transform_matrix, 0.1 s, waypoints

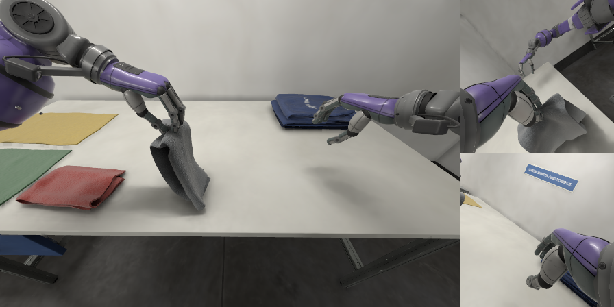R 552 -245 961, 35 27 -89, 85 31 43, 49, tips 15 15 124, 21 79 125, 4 79 125, -13 79 122. L 504 135 995, 0 -25 -97, -3 97 -25, 6, tips 16 -38 123, 21 -60 125, 4 -59 125, -12 -55 122. Base. Head 0 40. Camera 209 0 1169, 76 0 -64, 0 -100 0
right matrix: -0.393 0.849 0.355 0.552 0.911 0.307 0.274 -0.245 0.123 0.431 -0.894 0.961; gripper: 0.049; thumb: 0.015 0.015 0.124; index: 0.021 0.079 0.125; middle: 0.004 0.079 0.125; ring: -0.013 0.079 0.122
left matrix: -1.000 -0.028 0.005 0.504 -0.029 0.967 -0.252 0.135 0.002 -0.252 -0.968 0.995; gripper: 0.006; thumb: 0.016 -0.038 0.123; index: 0.021 -0.060 0.125; middle: 0.004 -0.059 0.125; ring: -0.012 -0.055 0.122
base: 0.000 0.000 0.000
head: 0.000 0.701

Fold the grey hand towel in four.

right matrix: -0.311 0.863 0.398 0.555 0.921 0.171 0.349 -0.231 0.233 0.476 -0.848 0.966; gripper: 0.048; index: 0.021 0.078 0.125; middle: 0.004 0.080 0.125
left matrix: -1.000 -0.029 0.009 0.515 -0.030 0.960 -0.277 0.123 0.000 -0.277 -0.961 1.015; gripper: 0.001; thumb: 0.017 -0.054 0.117; index: 0.020 -0.048 0.121; middle: 0.004 -0.056 0.123; ring: -0.012 -0.054 0.122
head: -0.012 0.701
